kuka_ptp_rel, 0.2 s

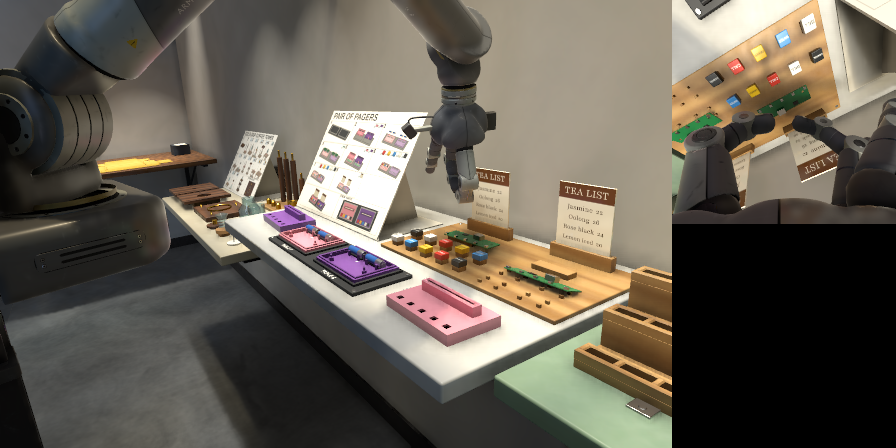R joints 50 50 48 87 -51 62 -61, 687 -163 112, 15 10 -98, 64 75 17, 21, tips 0 -23 158, 30 124 157, 0 21 160, -30 121 160. Torso joints 783. Base. Camera -45 -681 327, 61 74 -29, 76 -65 -7

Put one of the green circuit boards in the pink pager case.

PTP_REL {A1 -3.79, A2 6.93, A3 -0.95, A4 -11.26, A5 -3.22, A6 9.30, A7 -19.67}
GRIP(20.1)
